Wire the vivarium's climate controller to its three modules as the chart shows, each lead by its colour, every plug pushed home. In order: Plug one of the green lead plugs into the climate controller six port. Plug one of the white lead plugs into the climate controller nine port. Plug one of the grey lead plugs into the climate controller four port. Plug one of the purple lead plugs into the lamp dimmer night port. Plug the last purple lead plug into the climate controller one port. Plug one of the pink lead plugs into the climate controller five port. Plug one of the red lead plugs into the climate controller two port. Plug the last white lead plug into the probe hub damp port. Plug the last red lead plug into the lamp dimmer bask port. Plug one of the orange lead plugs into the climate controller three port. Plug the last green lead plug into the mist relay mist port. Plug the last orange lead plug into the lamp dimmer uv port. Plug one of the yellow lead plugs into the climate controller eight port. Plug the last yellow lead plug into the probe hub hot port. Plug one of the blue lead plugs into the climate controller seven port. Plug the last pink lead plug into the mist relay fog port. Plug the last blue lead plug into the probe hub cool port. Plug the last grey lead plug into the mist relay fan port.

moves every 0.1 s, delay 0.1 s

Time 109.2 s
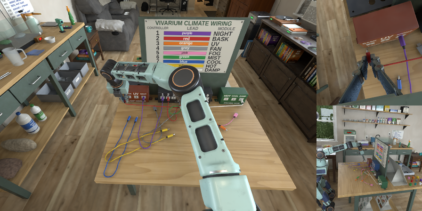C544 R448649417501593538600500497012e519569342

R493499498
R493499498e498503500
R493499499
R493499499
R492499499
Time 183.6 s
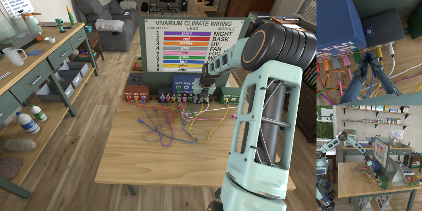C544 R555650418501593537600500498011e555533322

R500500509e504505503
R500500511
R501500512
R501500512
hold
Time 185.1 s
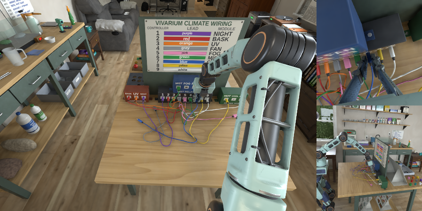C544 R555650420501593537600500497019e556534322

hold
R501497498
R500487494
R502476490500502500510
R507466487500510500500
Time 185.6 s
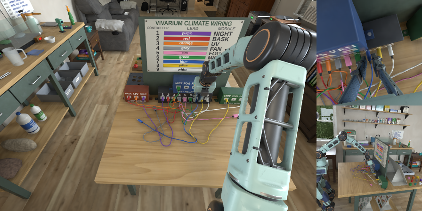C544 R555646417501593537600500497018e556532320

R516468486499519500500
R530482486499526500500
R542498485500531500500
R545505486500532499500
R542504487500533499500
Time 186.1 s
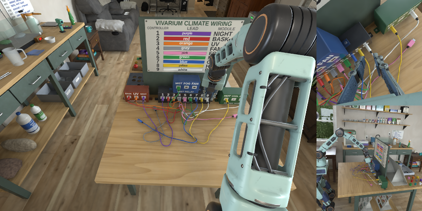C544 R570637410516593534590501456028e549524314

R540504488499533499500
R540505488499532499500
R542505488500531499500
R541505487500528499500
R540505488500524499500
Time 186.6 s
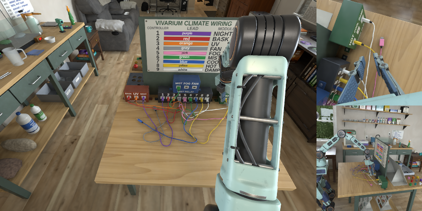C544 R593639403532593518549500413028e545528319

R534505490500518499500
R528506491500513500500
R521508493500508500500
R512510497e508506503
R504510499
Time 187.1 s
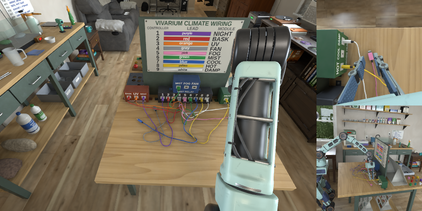C544 R608643399536593508524500403028e550535325

R501505500
R500501500
hold
hold
R499509500
R499518500
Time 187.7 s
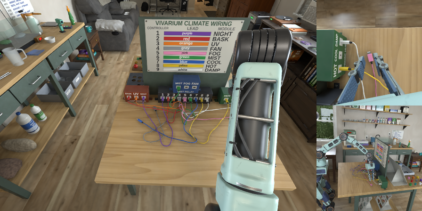C544 R609645399536593508524500403028e550535325

R499524500
R499526500501500500500
R499522500
R499518500
R499512500
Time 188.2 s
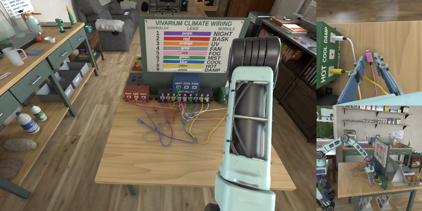C544 R608657399536593509524500403028e550541329

R500508500500500500472
hold
hold
hold
hold
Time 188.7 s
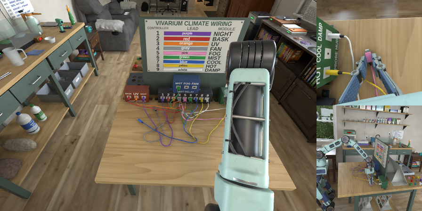C544 R608660399536593509524500403018e550543330

hold
R500499500
R500490500
R500478499500499500500
R498464493500495500500
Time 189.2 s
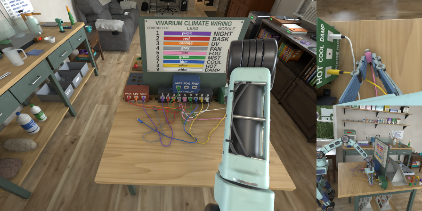C544 R608657399536593509524500403017e550542329

R493455487500489500500
R478456483499483500500
R462461480499478500500
R449472482499475500500
R442480487499472501500
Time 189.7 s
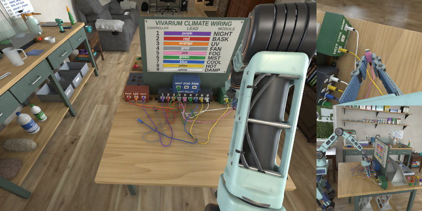C544 R596636391533592520551500414017e546522313

R440486494499470501500
R439487501499469501500
R439487507499469501500
R441486513499470501500
R446487520500472501500
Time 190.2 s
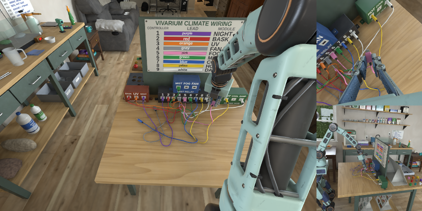C544 R564627390518593534589499455017e542511297

R450488527500475501500
R460491533500480501500
R470494537500484501500
R479499536501489501500
R486503531501493500500e507516523
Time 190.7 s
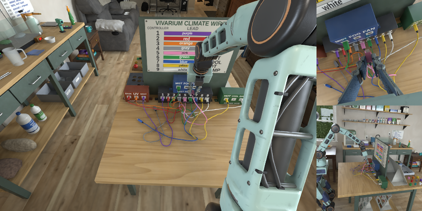C544 R541622406503593537600500493017e543514302

R491510523501496500500e505515520
R497514515
R498513509
R500509504
R500505502
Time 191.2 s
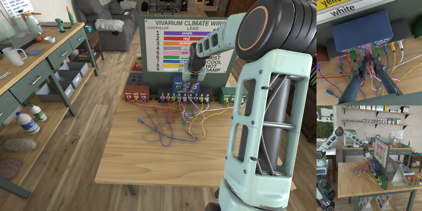C544 R538628415501593537600500498017e545521312

hold
hold
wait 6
R500500501
R499500503
R499500505
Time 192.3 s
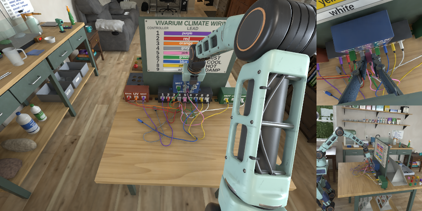C544 R538628416501593538600500497017e545522313

R500500505
R501500505
R500499505
R500500506
R500500507
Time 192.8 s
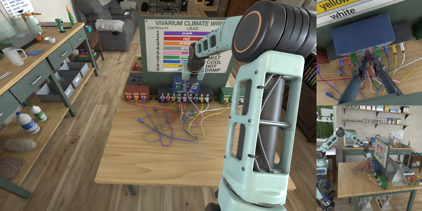C544 R538628418501593537600500497017e545523315

R500500508
R500500510
R500500511
R500500512
R501500509
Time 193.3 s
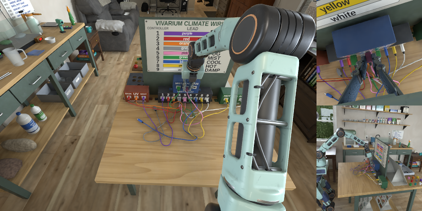C544 R538628420501593536600500497017e545525317

hold
R500500507
R500500504
R500500502
R500500500
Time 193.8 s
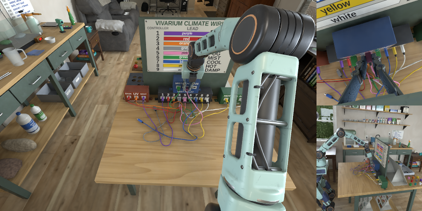C544 R538628420501593537600500497017e545525316

R500500499
hold
hold
R500500499500500500510
R500500499500500500505
hold
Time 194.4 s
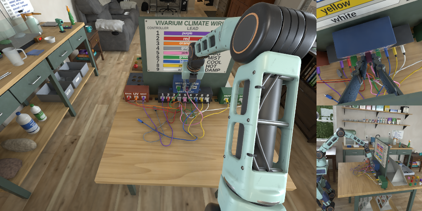C544 R538629420501593538600500497017e545524315

hold
R500497499
R499487494
R495478488500499500500
R481481481500494500500
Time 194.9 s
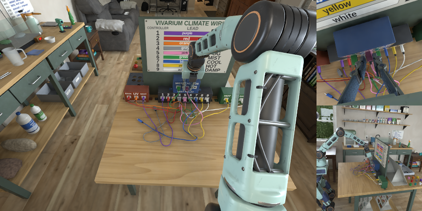C544 R538626418501593538600500497022e544522313

R466490477499489500500
R458502478499485500500
R457509480500482500500
R459512481500481500500
R461513482499481501500
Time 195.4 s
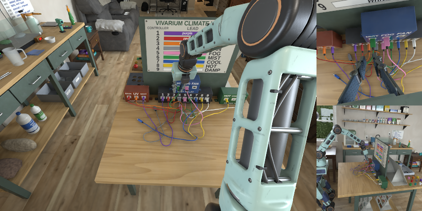C544 R521623407493593537598500519022e542516306

R463513484499481501500
R465514485499481501500
R464515484500481500500
R464515484500481500500
R461516483500481501500
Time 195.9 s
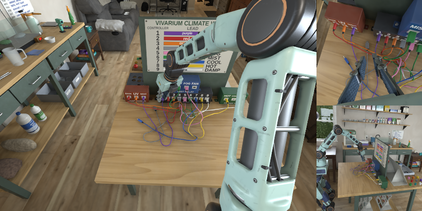C544 R501630398481593532585500552022e543518308

R461516483500482501500
R463515484500484500500
R467514486500488500500
R472514488499491501500
R479513490499494501500
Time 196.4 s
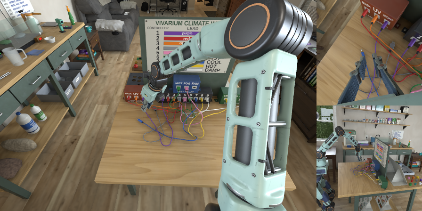C544 R480639389472593525565500576022e540522314

R488513494500497500500
R495511497
R499506499
R500502500
hold
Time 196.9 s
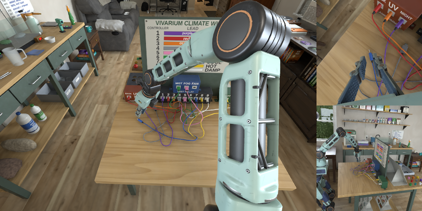C544 R474645386470593523561500579022e537525317

hold
R500509500500501500500
R500518500
R500525501500501500500
R500526501500502500500
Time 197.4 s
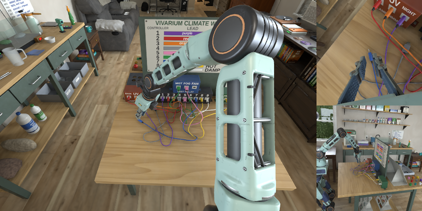C544 R474650387471593523562500579022e536526319

R500523501
R500518500
R500512500
R500507500500500500478
hold
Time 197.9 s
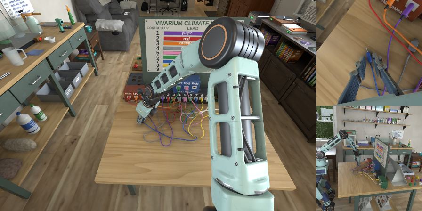C544 R474660387471593523563500578022e534531324

R500502500
hold
hold
hold
R500499500
R500490500
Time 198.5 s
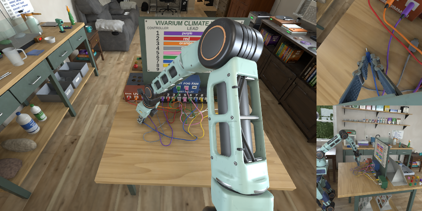C544 R474660387471593523563500578011e533532324

R500479497
R504470485
R509467471
R515470456
R518475447
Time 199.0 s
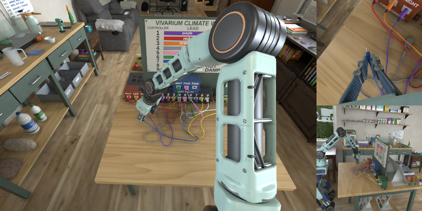C544 R476649381471593524563500578011e536523315

R524481445
R530486446
R533490451
R535494457
R536496465e516489462
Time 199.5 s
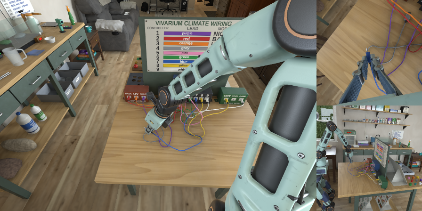C544 R490639353471593524563499578011e545508289

R537497473e511492466
R537498479e508494470
R544499483e507495472
R551499488500500500500e508497476
R557499494e515500481
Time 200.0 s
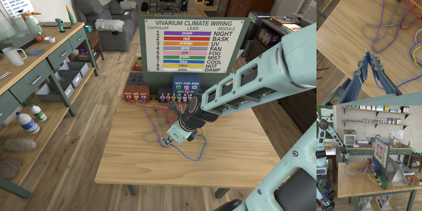C544 R512637338471593523563500578011e551504271

R561500500e521504488
R563500506500501500500e525506494
R563500512500504499500e525507498
R563500517499508498500e523508502
R561501521499511499500e520509506
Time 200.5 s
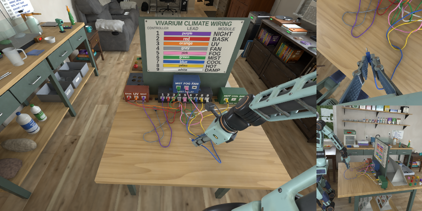C544 R544637339470592524565501576011e564506265

R558501524500514499500e518509509
R557501528500516498500e517509512
R555501532500518498500
R552501536500519499500
R550500539500520499500
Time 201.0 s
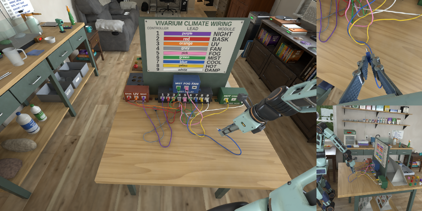C544 R575638353478593530582501557011e575512270

R548500541500521499500
R546501545500520498500
R542503548500519498500
R537504550501518498500
R531506552501517499500
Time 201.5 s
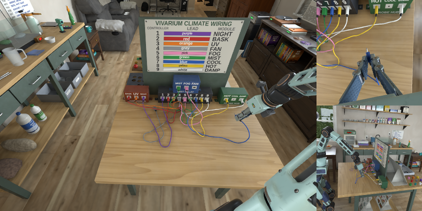C544 R600638376490593535597501524011e581520286

R523508552501515499500
R515510550501512498500
R509511544501508498500
R507512538501506499500
R505514529
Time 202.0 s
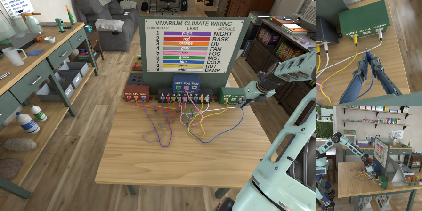C544 R612642402499593537600501501011e582534306

R502516520
R500515512
R500512507
R500507503
R499503501
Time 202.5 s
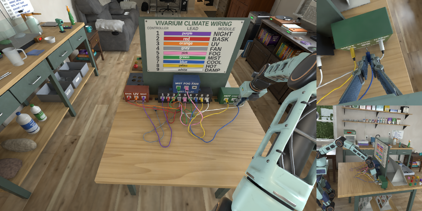C544 R613650412501593537600500498011e583543314

hold
hold
hold
R501499501
R501499503
R501499504
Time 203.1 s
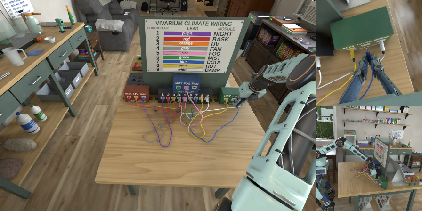C544 R613650412501593538600500498011e583544315

R500499505
R500499505500501499500
R500500506
R500500506
R501500506
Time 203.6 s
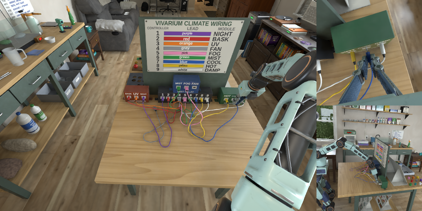C544 R613650415501593537600500497011e582545317

R501500506
R501500508
R501500507
R501500508501500500500
R501500510
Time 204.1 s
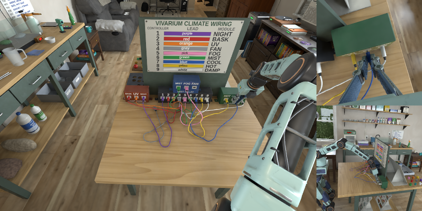C544 R613650417501593536600500497011e582547319

R501500512
R501500512
hold
R501500507
R501500505
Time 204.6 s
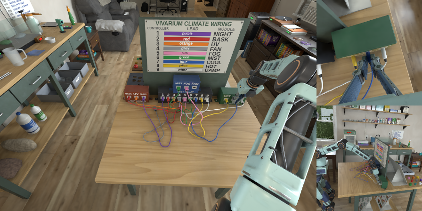C544 R613650418501593536600500497011e582549320

R501500503
R501500500
R501499499
hold
R501499499
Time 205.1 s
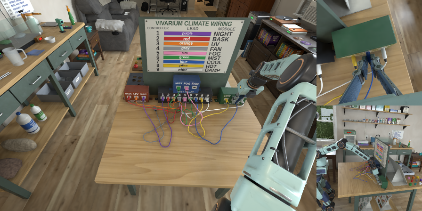C544 R613650417501593537600500497011e582548318

hold
hold
R501499499500500500510
R501499499500500500507
hold
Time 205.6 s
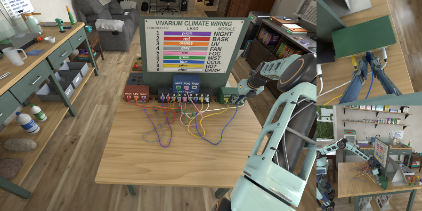C544 R613650417501593537600500497013e582548318

hold
hold
R499493497
R499482492500500500510
R488473489
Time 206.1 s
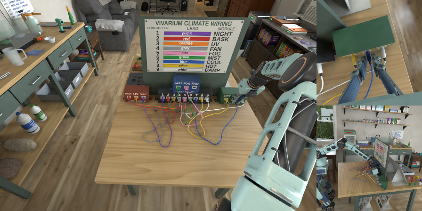C544 R613648416501593537600500497018e582546317

R471471490500499500500
R455474495500498500500
R445479498499497500500
R439483499499496500500
R439484500499496500500
